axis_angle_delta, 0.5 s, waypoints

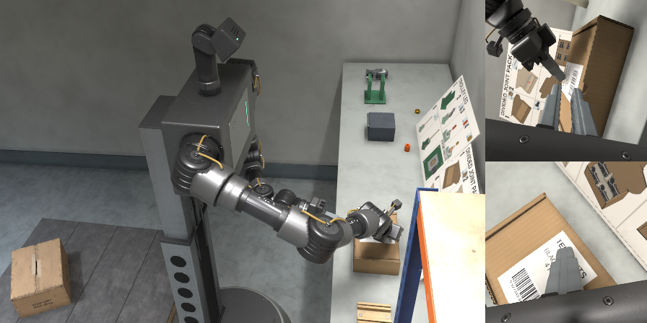R 607 29 83, 23 60 -76, 94 -35 0, 0. L 450 23 102, 97 -17 -17, -17 -1 -98, 14. Base. Camera 529 -1276 1394, -24 75 -62, 97 24 -7

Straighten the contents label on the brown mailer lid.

right position: -2.2 -0.1 1.6; rotation: -0.90 0.34 -0.26 0.3; gripper: 0.0
left position: -0.1 6.2 2.4; rotation: -0.89 0.41 -0.18 0.1
base: 0.0 0.0 0.0
